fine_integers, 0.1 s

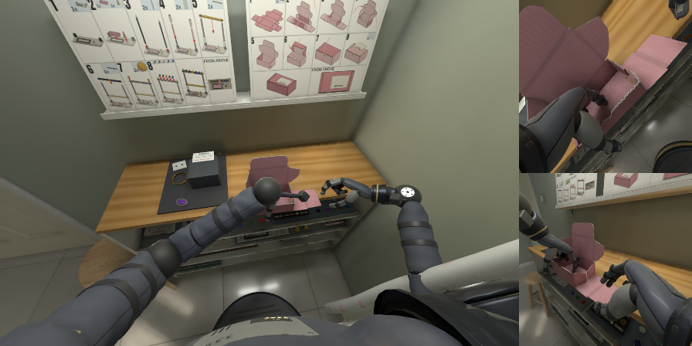R 432 -315 883, -1 71 -70, 89 33 32, 37, tips 15 21 125, 24 73 125, 6 73 125, -10 40 66, -21 40 59. L 446 -93 845, -15 8 -98, -96 22 17, 81, tips 15 2 124, 23 -89 126, 6 -98 125, -10 -40 66, -22 -39 60. Base. Head -9 49. Camera 126 -12 1422, 65 -10 -75, -15 -99 0
43235,-31502,88289,-13332,-21992,-9072,3726,1521,2051,12466,2366,7251,12510,635,7303,12532,-995,4031,6639,-2103,3955,5921,44634,-9288,84528,19040,-23999,-2469,8068,1463,198,12439,2324,-8942,12592,640,-9798,12501,-995,-4037,6593,-2158,-3877,5956,0,0,0,-1518,8517

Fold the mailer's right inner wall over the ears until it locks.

42973,-32275,87351,-12486,-23393,-9791,3733,1531,2062,12473,2363,7259,12508,633,7324,12537,-1002,4037,6587,-2160,3955,5926,44380,-9041,83544,18890,-23819,-2981,8128,1471,188,12442,2322,-9097,12593,632,-9964,12609,-998,-4047,6587,-2137,-3877,5967,-3,0,-2,-1496,8502
